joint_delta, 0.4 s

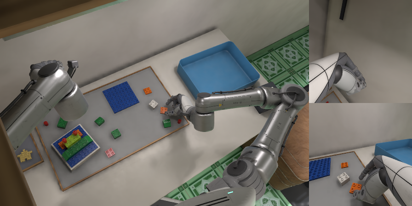R joints 38 85 -42 142 -143 74 -52, 496 -282 42, 38 41 -83, 74 -67 1, 18, tips 15 28 134, 16 77 135, 7 47 80, -11 43 72. L joints 132 58 -107 102 -112 60 -28, 698 82 377, 63 -53 -57, -64 -77 0, 0, tips 17 -43 134, 19 -56 136, 7 -47 74, -11 -45 66. Torso joints 550. Camera 160 162 1065, 33 -35 -88, -56 -82 12

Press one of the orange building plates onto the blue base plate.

R495467488491470516499491t500500500i500496500m499500500r500500499 L500500500501500500501500t501496499i500504499m500500500r500501501
